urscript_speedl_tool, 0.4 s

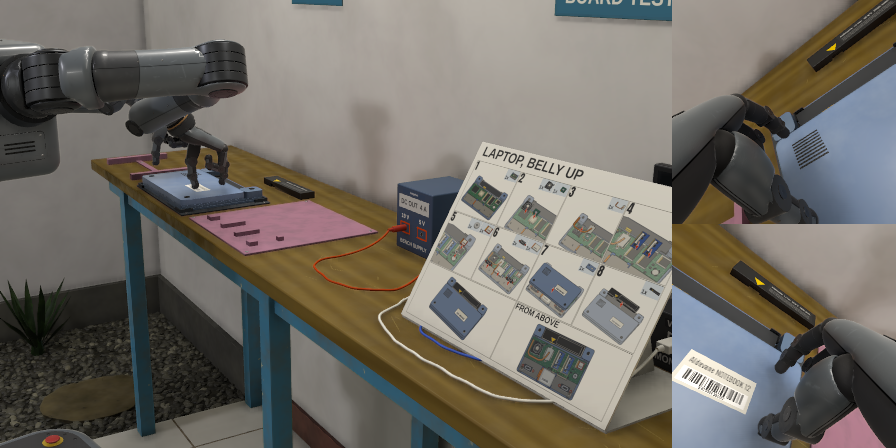R -289 437 1896, 1 100 0, 92 -1 40, 31, tips 17 13 125, 26 77 126, 6 44 66, -13 41 59. L -405 419 2087, 2 100 2, -83 2 -56, 54, tips 18 2 124, 28 -94 125, 6 -44 75, -13 -40 66. Base. Camera 490, 0 27 96, 100 0 0

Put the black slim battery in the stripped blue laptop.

speedl(in_tool([0.038, 0.144, -0.026, 0.02, -0.02, 0.04]), a=5) # right
rq_move(157) # right
set_thumb([0.002, -0.018, -0.026]) # right
set_index([0.002, 0.014, -0.035]) # right
set_middle([0.000, 0.000, 0.026]) # right
set_ring([0.000, -0.003, 0.024]) # right
speedl(in_tool([-0.101, -0.018, -0.060, 0.13, 0.03, 0.65]), a=5) # left
rq_move(103) # left
set_thumb([0.001, 0.020, -0.005]) # left
set_index([0.002, -0.021, -0.005]) # left
set_middle([0.000, 0.000, 0.004]) # left
set_ring([0.000, 0.000, 0.003]) # left
set_base([0.000, 0.000, 0.000])
